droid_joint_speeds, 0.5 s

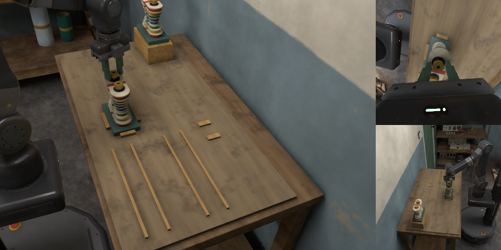R joints -30 11 100 0 68 96, 398 121 181, 0 0 -100, 91 41 0, 36. Torso joints 372. Camera 250 -843 823, 29 69 -67, 93 -36 4

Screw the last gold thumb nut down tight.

[0.00, 0.00, 0.00, 0.00, 0.00, -1.97, 0.67, 0.000]
